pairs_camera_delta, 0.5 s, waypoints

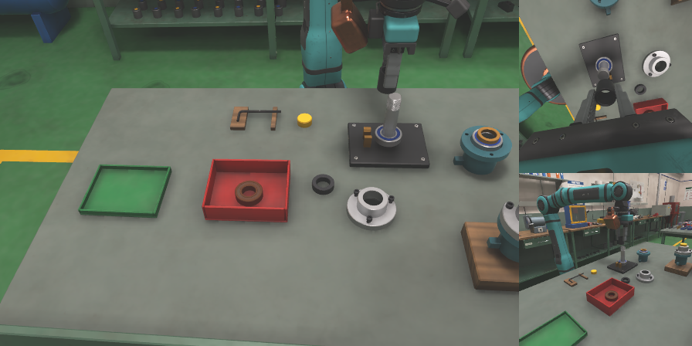R 227 -174 807, 7 68 73, -10 73 -68, 33. Camera 662, -7 -68 -73

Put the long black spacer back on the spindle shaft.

position x=+18 y=+5 z=+3 rotation rx=+0.0 ry=+0.3 rz=-0.3 grip=-33
